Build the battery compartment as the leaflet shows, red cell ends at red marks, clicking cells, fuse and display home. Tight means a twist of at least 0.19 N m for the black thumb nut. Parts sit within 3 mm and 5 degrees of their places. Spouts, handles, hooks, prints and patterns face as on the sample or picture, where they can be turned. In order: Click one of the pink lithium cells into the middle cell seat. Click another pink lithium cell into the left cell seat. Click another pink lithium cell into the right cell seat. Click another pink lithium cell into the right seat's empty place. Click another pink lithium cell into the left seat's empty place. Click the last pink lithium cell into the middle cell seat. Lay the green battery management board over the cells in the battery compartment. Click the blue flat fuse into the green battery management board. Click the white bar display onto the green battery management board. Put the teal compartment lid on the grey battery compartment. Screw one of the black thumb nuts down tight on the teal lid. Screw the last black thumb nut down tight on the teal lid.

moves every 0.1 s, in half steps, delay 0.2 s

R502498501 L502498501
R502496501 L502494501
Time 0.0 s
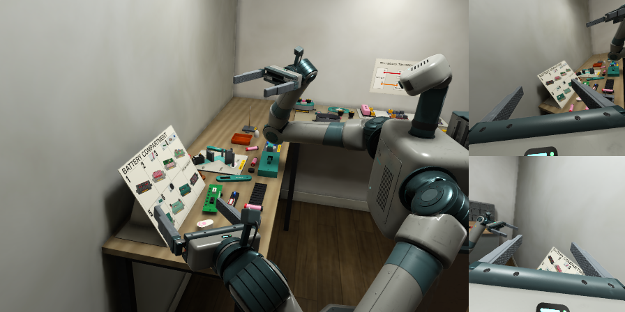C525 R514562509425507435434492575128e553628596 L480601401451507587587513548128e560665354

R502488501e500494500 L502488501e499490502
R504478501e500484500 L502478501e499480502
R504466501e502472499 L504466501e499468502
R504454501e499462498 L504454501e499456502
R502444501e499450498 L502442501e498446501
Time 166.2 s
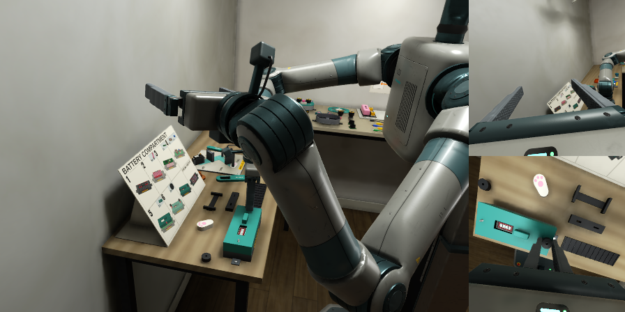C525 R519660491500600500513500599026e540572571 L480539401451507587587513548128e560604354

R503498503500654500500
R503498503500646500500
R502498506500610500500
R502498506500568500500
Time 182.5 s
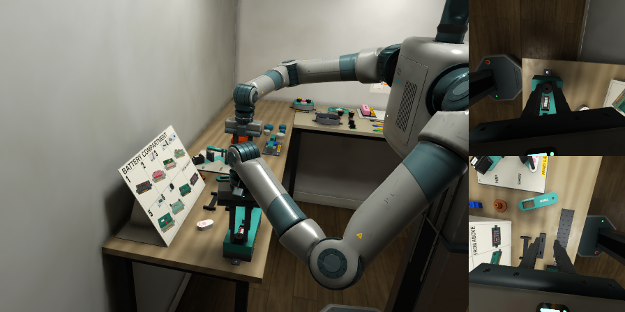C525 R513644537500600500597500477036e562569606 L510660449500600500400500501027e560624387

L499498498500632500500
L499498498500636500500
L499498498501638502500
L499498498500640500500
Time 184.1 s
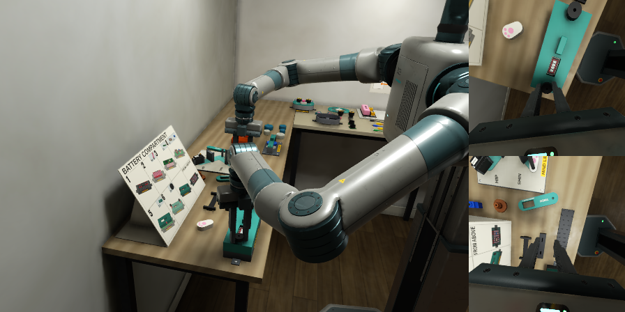C525 R513643537500600500597500477036e562569606 L510660449500600500599500515027e538586368

L499498498500640500500
L499498498501640502500
L499498498501640502500
L499498498501640502500
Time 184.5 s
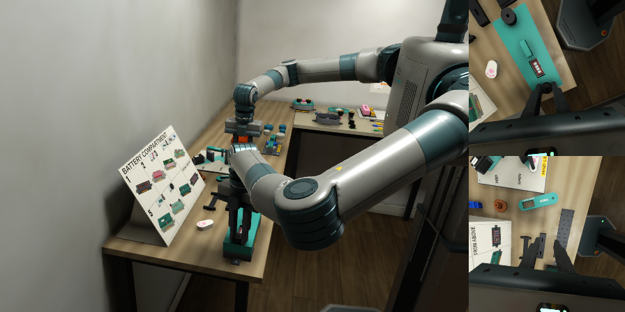C525 R513643537500600500597500477036e562569606 L510660449500600500581500441027e535580368

L499498498501640502500
L499498498500640500500
L499498498500640500500
L499498498501640502500
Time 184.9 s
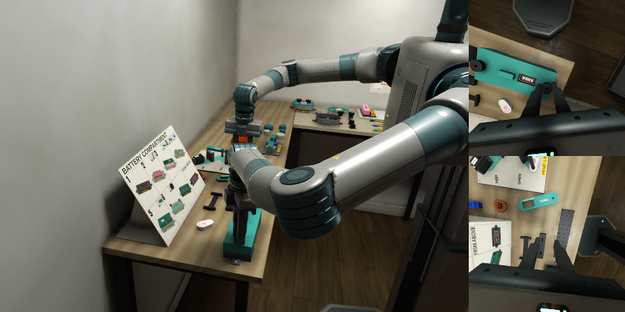C525 R513644537500600500597500477036e562569606 L510660449500600500515500401027e533575369

L499498498501632502510
L499498498500596500500
L502498499500554500500
hold
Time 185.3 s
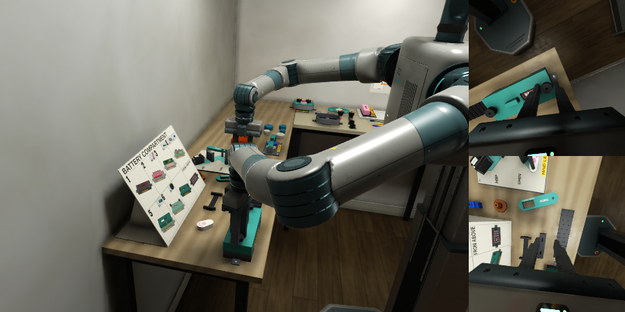C525 R513644537500600500597500477036e562569606 L509660448500600500444500417037e532570369

hold
hold
hold
hold
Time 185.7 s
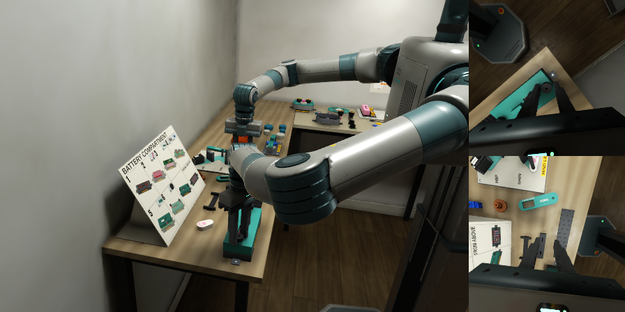C525 R513643537500600500597500477036e562569606 L510660449500600500431500427037e531569370

L502498499500454500500
L502498499500408500500
L501498498500372500500
L502498499501360502500
L501498498501356502500e510528497
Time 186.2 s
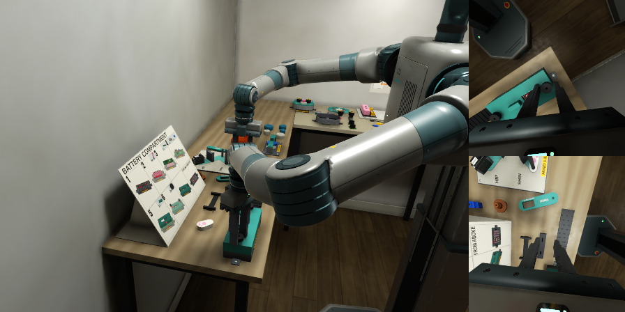C525 R513644537500600500597500477036e562569606 L510660449500600500447500415037e531570369

L502498499500354500500
L502498499500352500500
L502500499500352500500
L502500499501352502500
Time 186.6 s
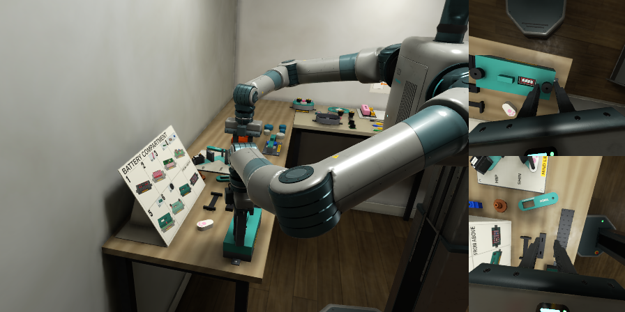C525 R513644537500600500597500477036e562569606 L510660448500600500524500403037e533575369

L502498499501352502500
L501498498501352502500
L501498498502352499500
L502498499502352499500
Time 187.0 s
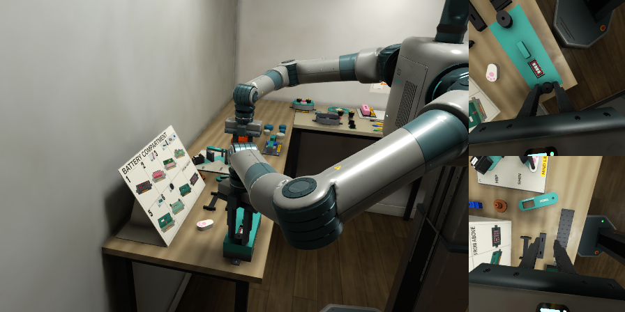C525 R513644537500600500597500477036e562569606 L510660449500600500588500452037e535580369

L504500499500352500500
L502500499500352500500
L502498499501352502500e514534506
L502498499501352502500
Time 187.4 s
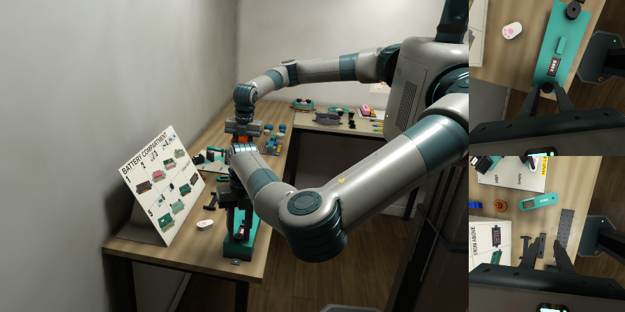C525 R513643537500600500597500477036e562569606 L510660448500600500595500533037e538586368

L502498499500354500500
L502498499500354500500
L502500499500352500500
L502500499500352500500
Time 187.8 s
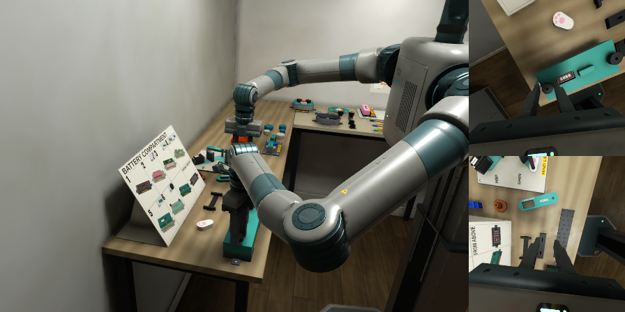C525 R513644537500600500597500477036e562569606 L509660448500600500540500592037e541592369

L502498499500352500500
L502498499500352500500
L504498499498352501500
L504500499498352501500
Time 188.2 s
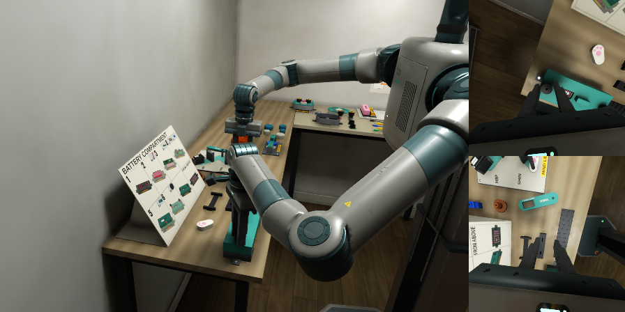C525 R513644537500600500597500477036e562569606 L509660449500600500459500591037e545600371

L501500498498360501500
L502500499500398500500
L502498499
hold
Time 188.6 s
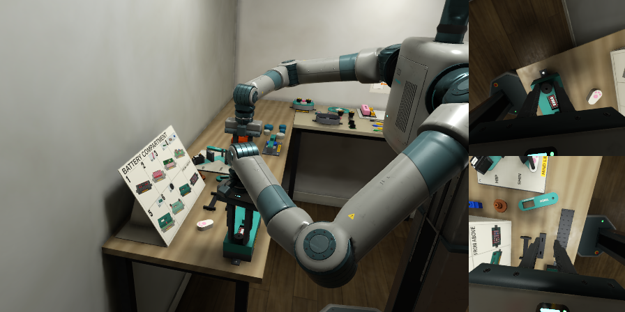C525 R513644537500600500597500477036e562569606 L510660449500600500405500532037e549608374

L502498499501494502463
hold
hold
hold
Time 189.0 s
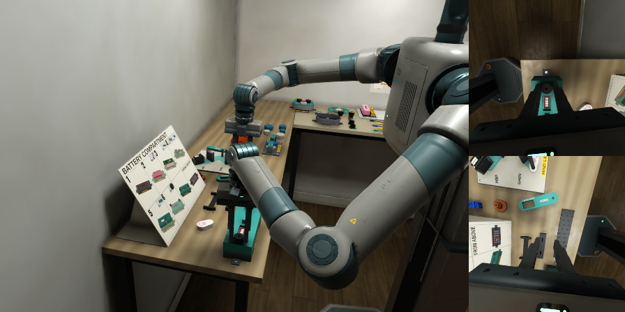C525 R513644537500600500597500477036e562569606 L510660449500600500400500508027e550610376

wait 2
L499498498500544500500
L499498498500588500500
L499498498501622502500
L499498498501636502500
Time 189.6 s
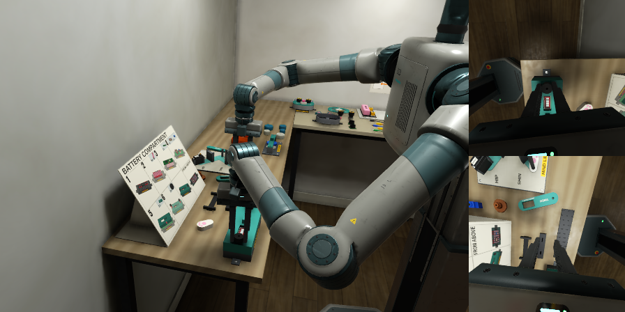C525 R513644537500600500597500477036e562569606 L510660449500600500401500513026e550610376

L499498498501640502500
L499498498501642502500
L499498498501642502500
L499498498501642502500
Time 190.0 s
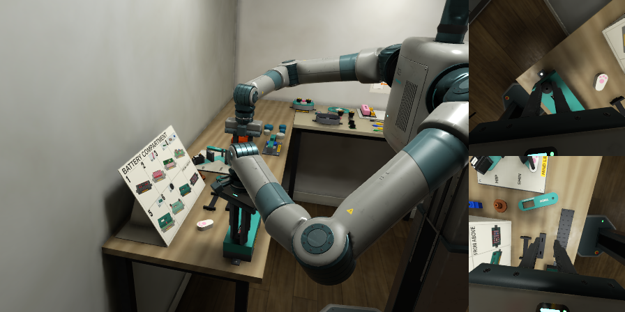C525 R513643537500600500597500477036e562569606 L510660449500600500433501574026e546603372

L499498498500642500500
L499498498500644500500
L499498498500644500500
L499498498500644500500
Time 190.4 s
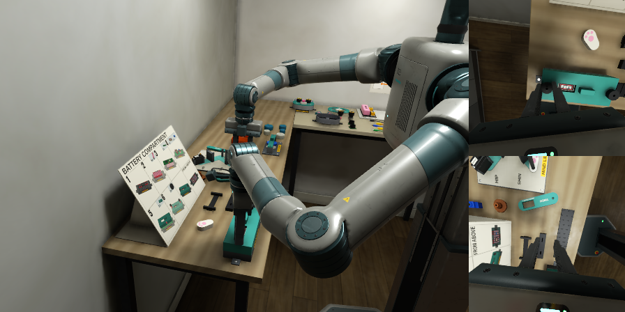C525 R513644537500600500597500477036e562569606 L510660449500600500506500600026e542595370

L499498498500642500500
L499498498500642500500
L499498498500642500500
L499498498500642500500
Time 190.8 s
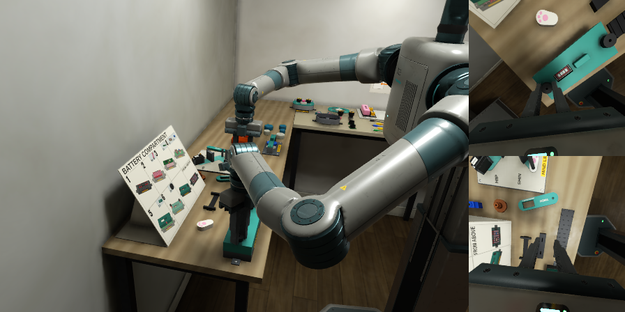C525 R513643537500600500597500477036e562569606 L510660449500600500576500565026e539589369

L499498498500644500500
L499498498500644500500
L499498498500644500500
L499498498500642500500e483460505
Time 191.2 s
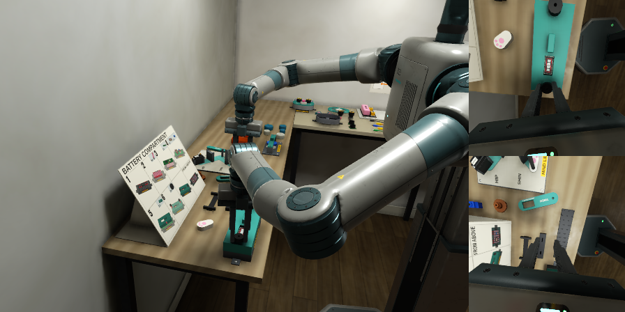C525 R513643537500600500597500477036e562569606 L510660449500600500600500492026e537583368

L499498498500642500500
L499498498498642501500
L499498498498642501500
L499496498498642501500
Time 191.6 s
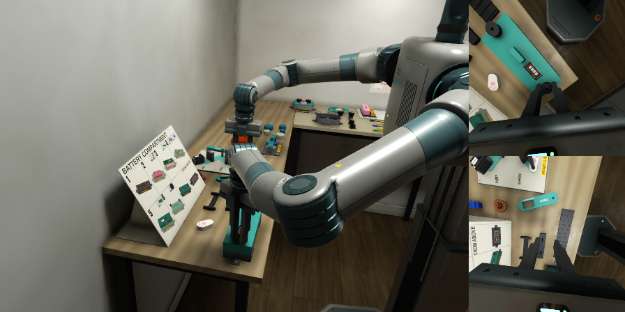C525 R513643537500600500597500477036e562569606 L510660449500600500564500423026e534577368

L499496498498642501500
L499496498498644501500
L499496498498644501500
L499496498499636502510
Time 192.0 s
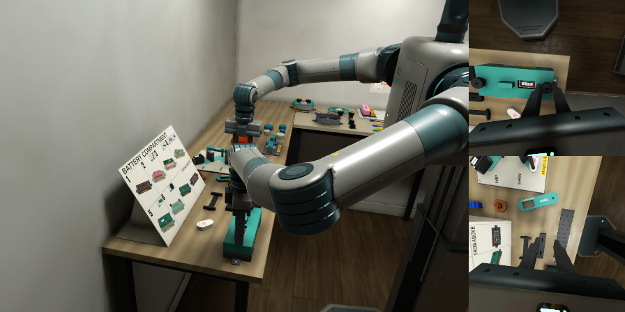C525 R513644537500600500597500477036e562569606 L510660449500600500490500400026e532572369

L499496498499598502500
L502496499498556501500
L504500499
L504500499500508500500
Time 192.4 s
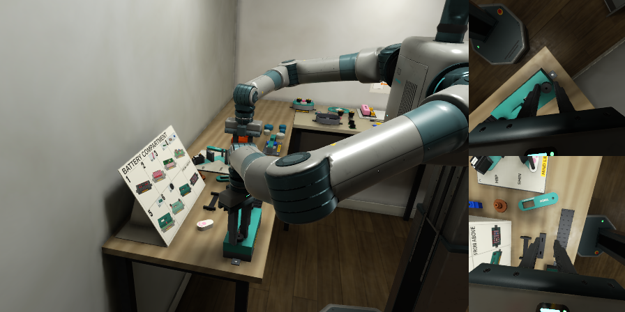C525 R513644537500600500597500477036e562569606 L509660448500600500426500433036e531568370

hold
hold
L502498499
hold
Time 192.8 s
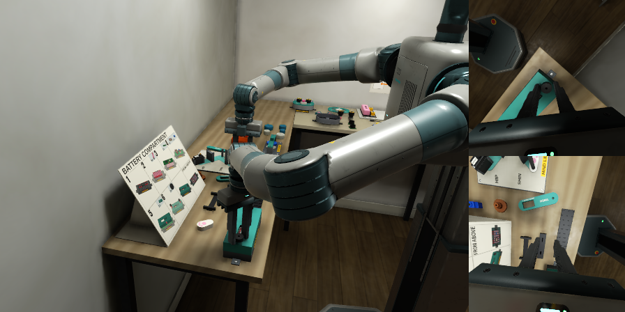C525 R513644537500600500597500477036e562569606 L509660448500600500419500441036e530567370

hold
L502498499500456500500
L502498499500412500500
L502500499500376500500
L502498499500364500500
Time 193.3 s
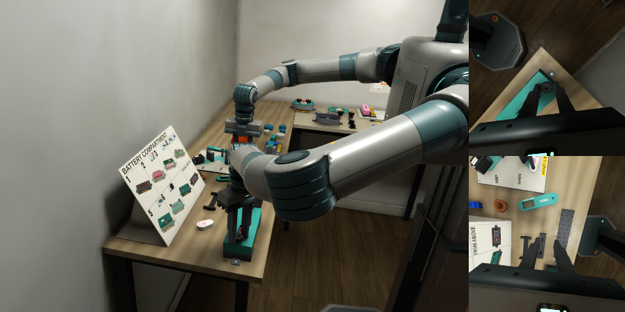C525 R513644537500600500597500477036e562569606 L509660448500600500426500432036e531568370

L502498499500360500500e508526498
L503498497500360500500
L502498499501358502500
L502500499501358502500
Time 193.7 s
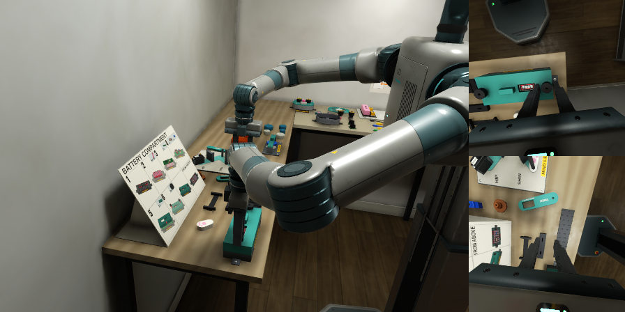C525 R513644537500600500597500477036e562569606 L509660449500600500492500400036e532572369

L502498499501358502500
L502498499500358500500
L501498498502358499500
L504500499502358499500
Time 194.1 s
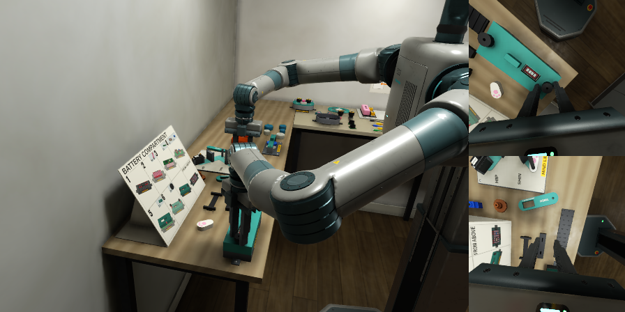C525 R513643537500600500597500477036e562569606 L510660449500600500566500425036e534577369

L502500499501358502500
L502498499501360502500
L502498499500360500500
L501498498500358500500e514530504
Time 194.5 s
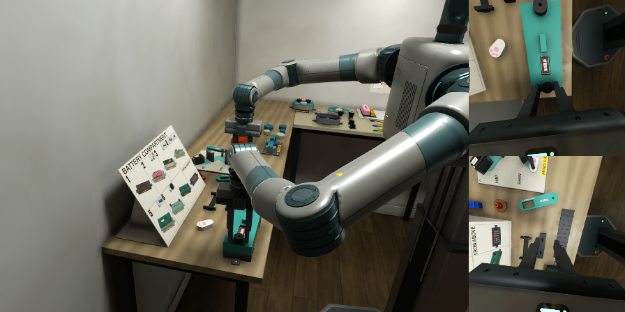C525 R513643537500600500597500477036e562569606 L509660449500600500600500495036e536583368

L502500499500358500500
L502498499500358500500
L502500499500358500500
L502498499501358502500
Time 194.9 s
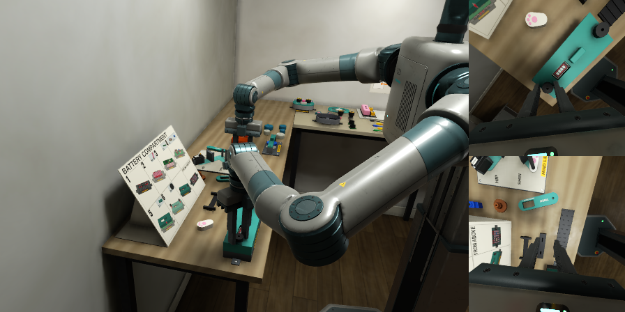C525 R513643537500600500597500477036e562569606 L510660448500600500574500568036e539588369

L502498499501358502500
L502498499500360500500
L502498499500360500500
L502498499500358500500
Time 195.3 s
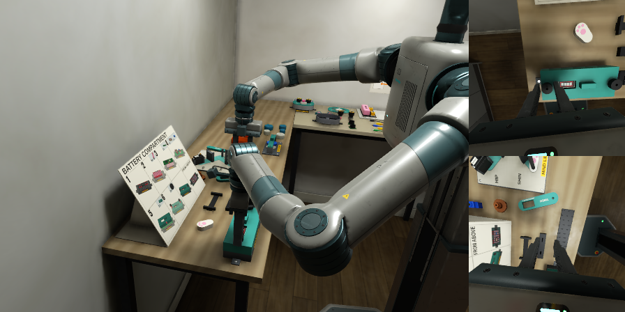C525 R513644537500600500597500477036e562569606 L509660449500600500503500600036e542594370

L502500499500358500500
L504500499500358500500
L504500499500358500500
L501498498498366501500
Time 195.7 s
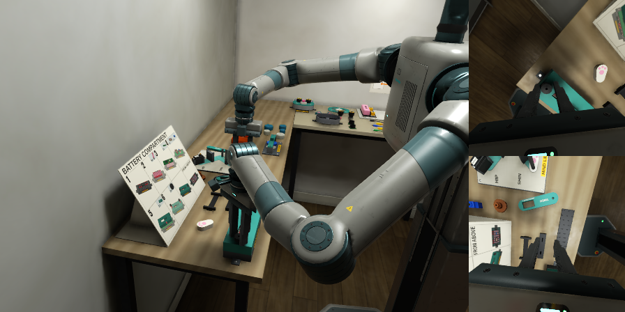C525 R513644537500600500597500477036e562569606 L509660449500600500431500572036e546601372

L502498499498402501500
hold
L501498498500478500500
L501498498500494500464
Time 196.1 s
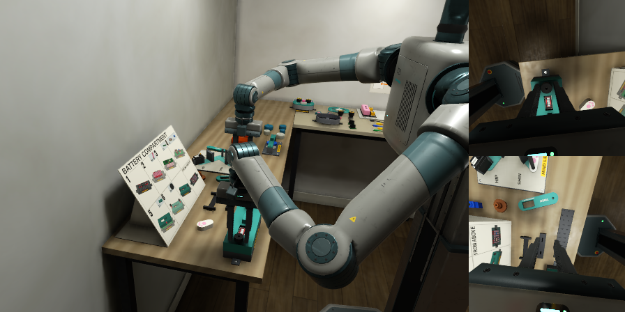C525 R513644537500600500597500477036e562569606 L510660449500600500401500513036e550609375

hold
hold
hold
hold
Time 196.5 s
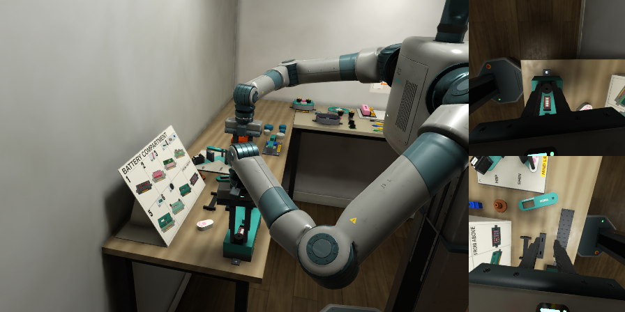C525 R513644537500600500597500477036e562569606 L510660448500600500400500508027e550610376

hold
L500498500501544502500
L500498500501588502500
L500498500501624502500
L500498500500636500500
L500498500500640500500
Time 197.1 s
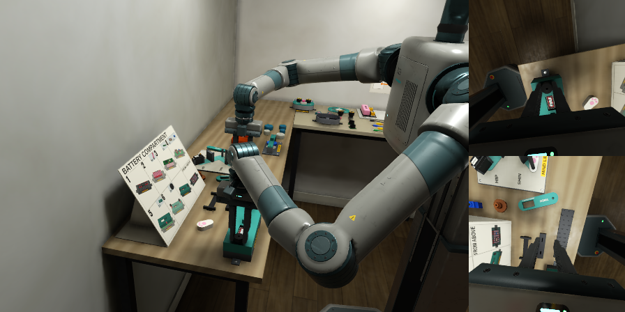C525 R513643537500600500597500477036e562569606 L510660448500600500406500535027e549608375

L500498500500642500500
L500498500500642500500
L499498498500644500500
L501498498500644500500
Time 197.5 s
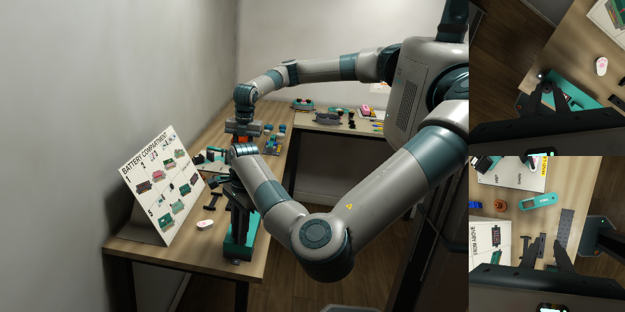C525 R513643537500600500597500477036e562569606 L510660449500600500458500591027e545600372

L501498498500644500500
L501498498500642500500
L499498498500642500500
L499498498500642500500
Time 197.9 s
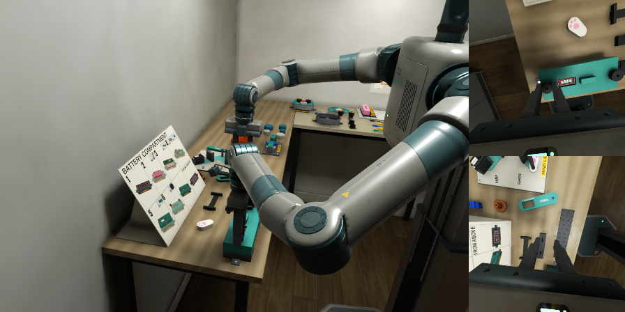C525 R513644537500600500597500477036e562569606 L510660449500600500535500593027e542593370

L499498498501642502500
L499498498501644502500
L499498498501644502500e479458500
L499498498501644502500
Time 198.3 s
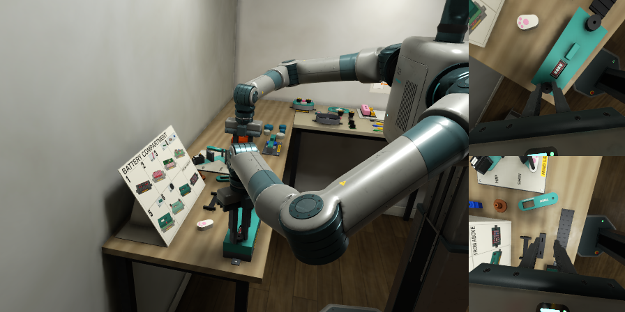C525 R513643537500600500597500477036e562569606 L510660449500600500591500540027e539587369

L499498498501642502500
L499498498500642500500
L499498498500642500500
L499498498498642501500
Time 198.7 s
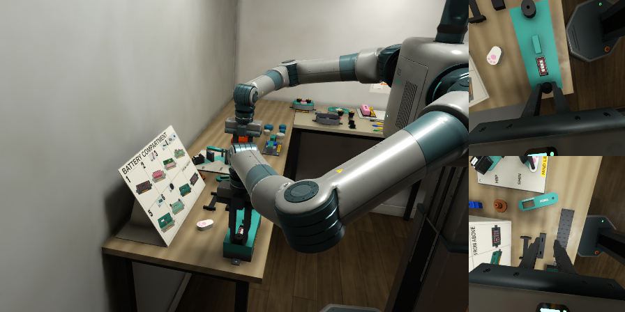C525 R513643537500600500597500477036e562569606 L510660449500600500593500463027e536581368

L499498498498642501500
L499498498498644501500
L499498498501644502500
L499498498501644502500
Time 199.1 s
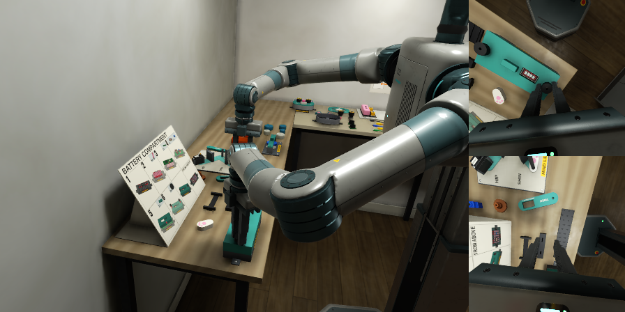C525 R513643537500600500597500477036e562569606 L510660449500600500539500408027e534576369

L499498498501642502500
L499498498501642502500
L499498498501636502510e486464510
L500498500501600502500
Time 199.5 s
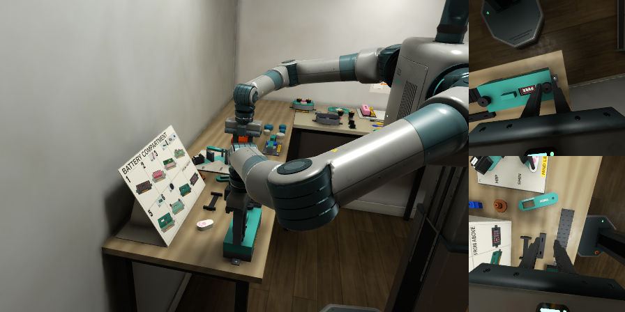C525 R513643537500600500597500477036e562569606 L510660449500600500461500408027e532571369

hold
L504498499500522500500
hold
hold
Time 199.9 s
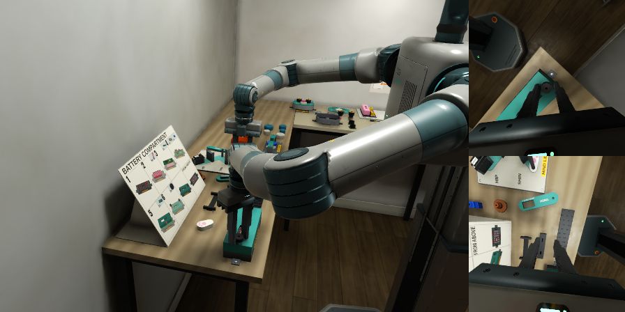C525 R513644537500600500597500477036e562569606 L510660449500600500420500440037e530566370

L502498499
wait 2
L502498499500456500500
L502498499500412500500
L502498499500378500500
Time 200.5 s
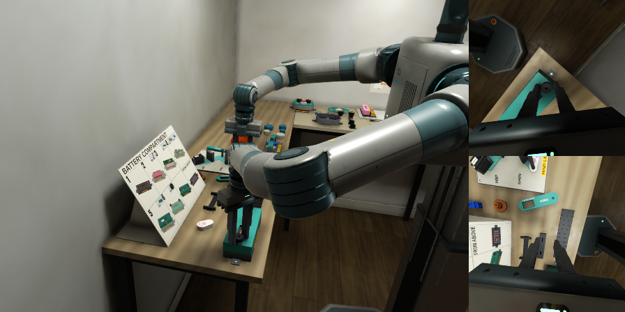C525 R513644537500600500597500477036e562569606 L510660448500600500419500441037e530566370

L502500499500366500500
L502500499500360500500
L502498499500358500500
L503498497501358502500
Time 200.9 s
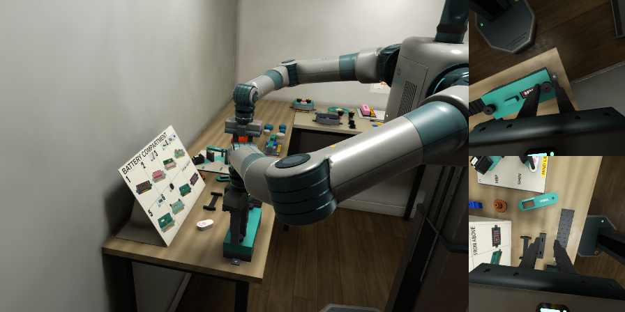C525 R513644537500600500597500477036e562569606 L510660449500600500463500407037e531570370

L502498499501358502500
L504500499501360502500
L502498499502360499500
L501498498500358500500
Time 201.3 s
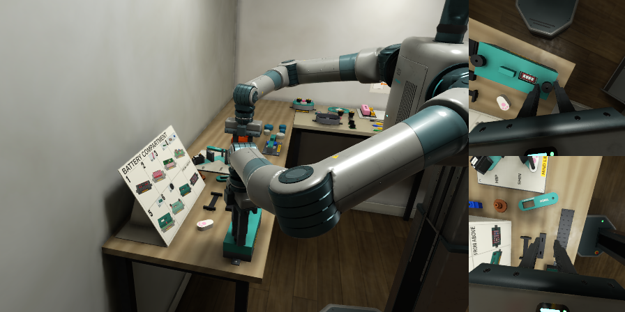C525 R513644537500600500597500477036e562569606 L510660448500600500541500409037e533575369

L501498498500358500500
L502498499500358500500
L502500499501358502500
L502498499501358502500
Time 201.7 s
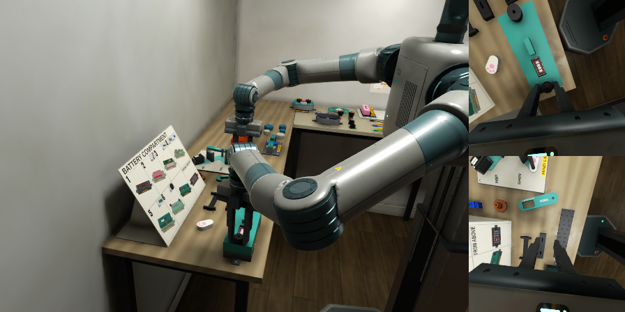C525 R513644537500600500597500477036e562569606 L509660448500600500594500465037e535580368

L504500499501360502500
L502498499500360500500e514532504
L502498499500358500500
L502498499500358500500
